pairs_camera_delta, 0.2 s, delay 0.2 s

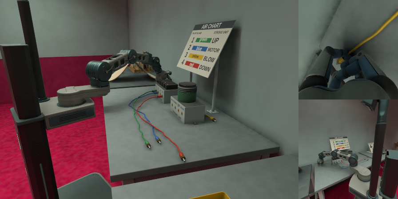R 148 -108 1679, 43 73 53, -87 49 5, 0, tips 0 -17 156, -16 0 128, 0 -2 148, 23 0 96. Base. Camera 420, -1 -95 -31

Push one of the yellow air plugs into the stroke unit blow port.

position x=-2 y=-8 z=-2 rotation rx=-0.2 ry=-0.2 rz=+0.3 thumb thumb_x=+0 thumb_y=+28 thumb_z=-19 index index_x=-3 index_y=+0 index_z=-3 middle middle_x=+0 middle_y=-7 middle_z=-2 ring ring_x=+1 ring_y=+0 ring_z=+2 | base forward=+0 left=+0 turn_left=+0.0
